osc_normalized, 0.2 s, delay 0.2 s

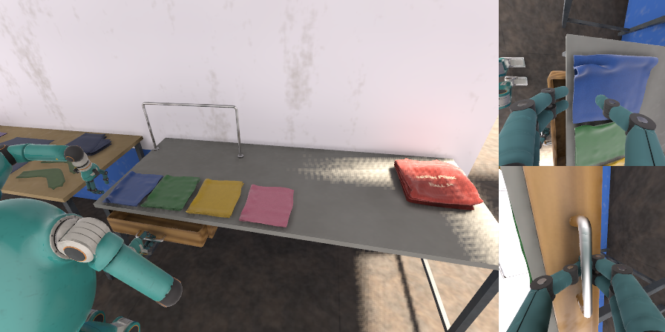R 388 -133 717, 93 2 -37, -37 -1 -93, 0, tips 0 -1 143, 12 4 145, -12 3 145. L 476 135 923, 26 1 -97, 97 1 26, 39, tips 0 29 145, 12 -28 147, -12 -27 147. Base. Camera -315 -874 1683, 80 24 -55, 26 -96 -6

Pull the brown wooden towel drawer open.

[-0.103, -0.004, 0.000, 0.000, 0.000, 0.000, 1.00, 0.000, 0.000, 0.000, 0.000, 0.000, 0.000, 0.000, 0.000, 0.000, 0.000, 0.000, 0.000, 0.000, 0.000, 0.000, 0.37, 0.000, 0.000, 0.000, 0.000, 0.000, 0.000, 0.000, 0.000, 0.000, 0.000, 0.000, 0.000]
